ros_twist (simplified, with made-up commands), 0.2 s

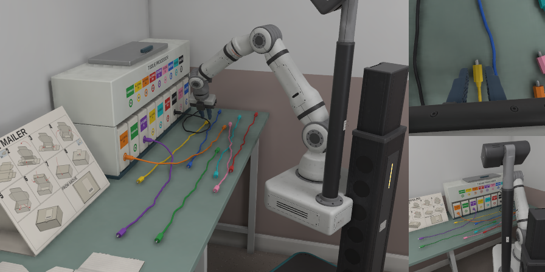R 663 -23 39, 19 -42 -89, -91 -41 0, 24. Base. Camera -762 1444 713, 65 -67 -35, -71 -70 0

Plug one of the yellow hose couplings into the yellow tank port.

twist: {linear: {x: -0.001, y: 0.004, z: -0.069}, angular: {x: 0.04, y: 0.02, z: -0.03}}
gripper: {position: 0.024}
cmd_vel: {linear: {x: 0.000, y: 0.000}, angular: {z: 0.00}}
